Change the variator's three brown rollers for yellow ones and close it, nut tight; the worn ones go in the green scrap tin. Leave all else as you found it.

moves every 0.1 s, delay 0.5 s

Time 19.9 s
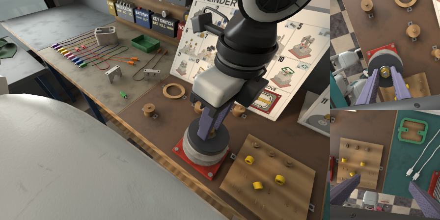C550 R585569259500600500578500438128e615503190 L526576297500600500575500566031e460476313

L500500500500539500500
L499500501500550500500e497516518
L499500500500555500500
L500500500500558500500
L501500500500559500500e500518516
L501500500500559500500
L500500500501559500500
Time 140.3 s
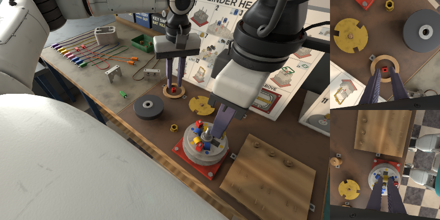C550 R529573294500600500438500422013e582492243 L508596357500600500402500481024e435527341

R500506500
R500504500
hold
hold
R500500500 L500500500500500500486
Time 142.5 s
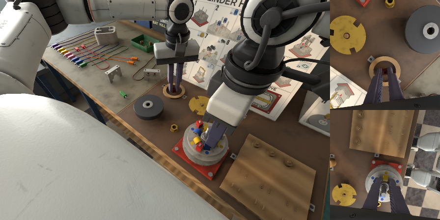C550 R529581294500600500438500422016e583495245 L508599357500600500402500481013e435528341

R518486488500500500540e513491483 L517474475500506500500
R532492480500500500540 L523471463500507500500
R543495473500500500540 L525472454500508501500e525481499
R548498469499500500540 L525475448499508500500
R550499468499500500526 L525477445499507500500
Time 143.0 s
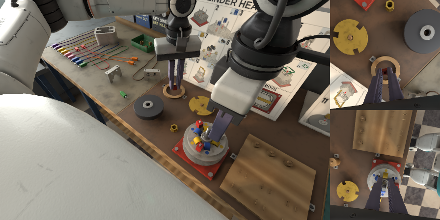C550 R529572294500600500438500422016e584492242 L510593355500600500401500484013e437526341

R550500468e531508453 L524481444499507500500
R551501468e527509451 L523484443499507500500
R550501468 L520487444499507500500
R549501468 L517491447499507500500e533486490
R546501471 L512497456499507500500e526489491
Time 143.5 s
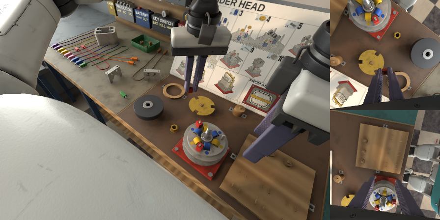C550 R549569281499600500438500422056e601492222 L522579332500600500400500497013e450517340

R540500475 L506501468499505500500
R530500481 L502505482499503499500
R519500488 L501508493
R510500494 L500507499
R504500498
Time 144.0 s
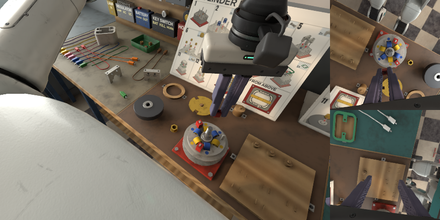C550 R577569264499600500438500422070e614501195 L533572303500600500401500511013e468509336

L500501501
hold
hold
hold
L501501500
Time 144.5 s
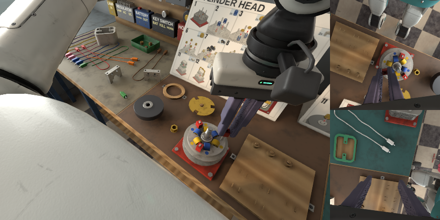C550 R588569256499600500438500422070e616505186 L535575296500600499401500515013e470510335

L501502500501499500500
L501504500
L500505500
L500506500
L500506500
L500506500500499500500
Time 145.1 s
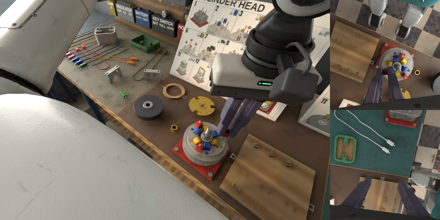C550 R589569256500600500438500422070e616505186 L535575296500600499401500514013e471510335

L500505501500497500500
L500505502500496500500
L500504502500497500500
L500504501
L500504500
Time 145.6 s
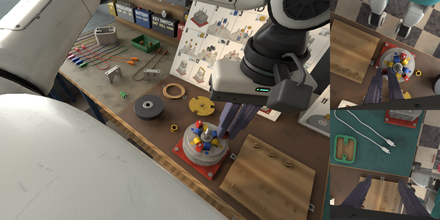C550 R589569256500600500438500422070e616505186 L535578296500600500401500514013e471512336

L500504500500501501500
hold
hold
L500500499500500499510
L500500499500500499508
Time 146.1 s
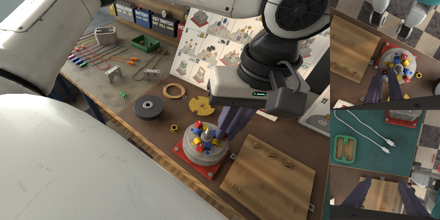C550 R589569256500600500438500422070e616505186 L535581296500600500400500509013e471513336

L500500500500500500500
hold
hold
L500499500
L500497500
